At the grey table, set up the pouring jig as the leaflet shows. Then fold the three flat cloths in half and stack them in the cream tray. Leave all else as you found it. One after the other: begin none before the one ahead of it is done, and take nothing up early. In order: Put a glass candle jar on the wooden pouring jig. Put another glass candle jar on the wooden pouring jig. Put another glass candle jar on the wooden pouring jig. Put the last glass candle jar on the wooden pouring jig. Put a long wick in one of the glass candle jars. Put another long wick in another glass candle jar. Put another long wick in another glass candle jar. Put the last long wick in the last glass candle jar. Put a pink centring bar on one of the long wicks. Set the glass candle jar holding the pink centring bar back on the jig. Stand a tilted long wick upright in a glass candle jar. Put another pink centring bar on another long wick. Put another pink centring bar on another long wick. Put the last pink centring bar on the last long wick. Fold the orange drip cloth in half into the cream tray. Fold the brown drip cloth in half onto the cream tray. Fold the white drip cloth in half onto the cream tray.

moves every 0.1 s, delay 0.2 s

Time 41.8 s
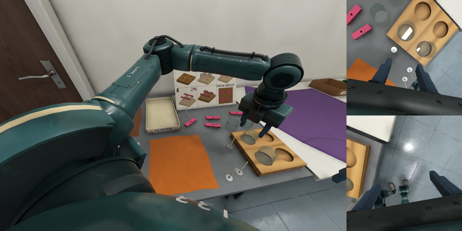C540 R629591276500600500570500429110e622551202 L566576325514599509563498422054e489522346 E546540

L472493513494495508500
L479495510496496506500
L485496507497497504500
L492498503
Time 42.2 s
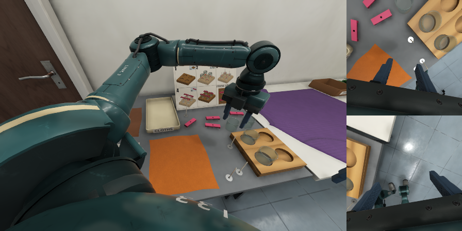C540 R629591276500600500570500429110e622551202 L553573330502600501569499428051e480522348 E546540

L498500501500499501500
hold
L501500500
hold
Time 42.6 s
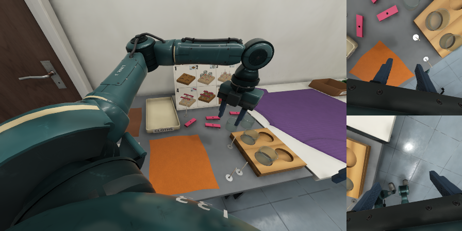C540 R629591276500600500570500429110e622551202 L551573331500600500570500429051e479522349 E546540

B501498505
B504494514
B507489525
B509484535
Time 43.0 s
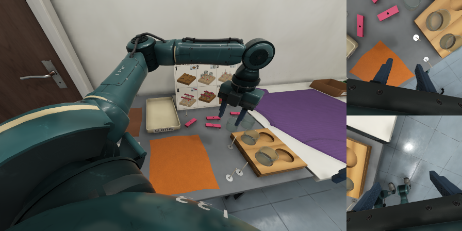C540 R629591276500600500570500429110e623551202 L552573331500600500570500429051e479522349 E546540

B512480544
B514476551
B516473559
B518471566
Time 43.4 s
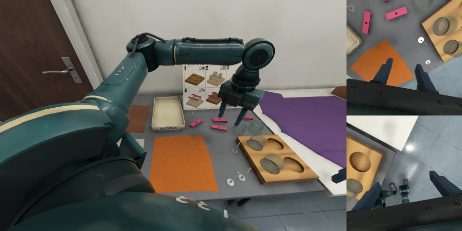C540 R629591276500600500570500429110e622551202 L552573331500600500570500429051e479522349 E546540

B520469571
B522467575
B523466578
B523466580
